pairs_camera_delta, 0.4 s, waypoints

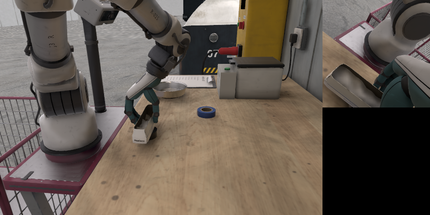R -47 36 712, 17 92 35, -98 13 14, 36, tips 15 18 124, 21 70 126, 4 68 125, -13 66 122. Camera 341, -4 -93 -37

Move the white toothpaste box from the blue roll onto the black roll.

position x=+0 y=+5 z=+2 rotation rx=+0.6 ry=+0.0 rz=+0.1 grip=-15 thumb thumb_x=-1 thumb_y=+11 thumb_z=-2 index index_x=+0 index_y=-6 index_z=-1 middle middle_x=+0 middle_y=-4 middle_z=-1 ring ring_x=+0 ring_y=-1 ring_z=-1
